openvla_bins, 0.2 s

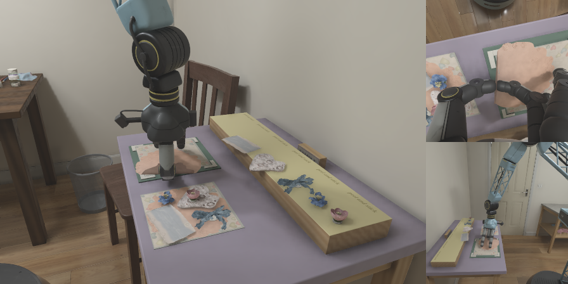R -103 68 715, -3 86 51, -11 -51 85, 0, tips 0 -13 157, 30 116 164, 0 7 159, -30 113 166. Base. Camera 373, 1 -91 -42

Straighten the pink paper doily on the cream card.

128 128 128 128 128 128 0 128 128 128 128 124 130 128 128 128 128 123 131 128 128 128
